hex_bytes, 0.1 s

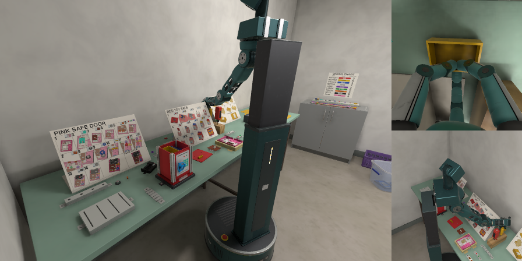R 10 532 1521, -10 99 0, 94 10 31, 1, tips 0 -8 152, 6 4 153, -10 6 153. Base. Camera 559, 0 35 94, 100 -1 0

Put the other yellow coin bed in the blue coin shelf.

800800800800800800FFF8008008007FF7FF80E800800800800800800
